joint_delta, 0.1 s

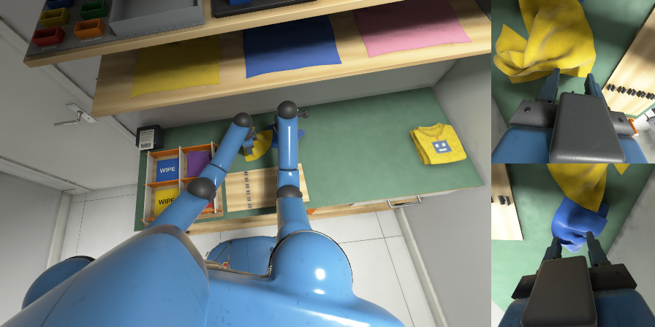R joints 7 32 86 2 -108 -117, 635 -283 119, 18 0 -98, 92 35 17, 50. L joints -32 51 41 0 -92 -54, 610 -113 64, 0 0 -100, -100 -8 0, 50. Torso joints 627. Base. Camera 111 -157 1044, 39 6 -92, -10 -99 -11

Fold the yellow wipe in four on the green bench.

R500504507500489500500 L500501513500486500500 T473 B500500500
